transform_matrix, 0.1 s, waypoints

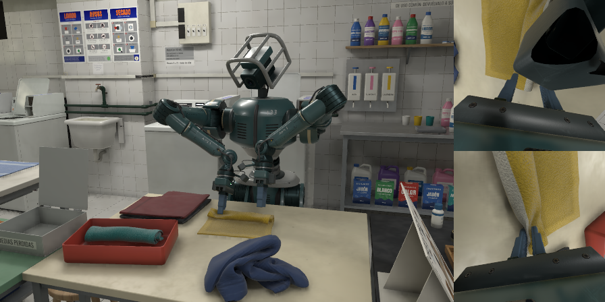R 379 -79 845, 43 -1 -90, 90 -2 43, 11. L 366 74 885, 33 0 -95, -95 0 -33, 46. Base. Camera 1731 385 1397, -93 -30 -22, -30 95 -2
right matrix: 0.022 0.904 0.428 0.379 1.000 -0.019 -0.012 -0.079 -0.003 0.428 -0.904 0.845; gripper: 0.011
left matrix: 0.001 -0.945 0.326 0.366 -1.000 0.000 0.004 0.074 -0.004 -0.326 -0.945 0.885; gripper: 0.046
base: 0.000 0.000 0.000

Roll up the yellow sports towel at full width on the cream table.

right matrix: 0.024 0.906 0.423 0.379 1.000 -0.018 -0.019 -0.080 -0.009 0.424 -0.906 0.843; gripper: 0.005
left matrix: 0.002 -0.944 0.330 0.366 -1.000 -0.001 0.004 0.074 -0.003 -0.330 -0.944 0.885
base: 0.000 -0.001 0.000
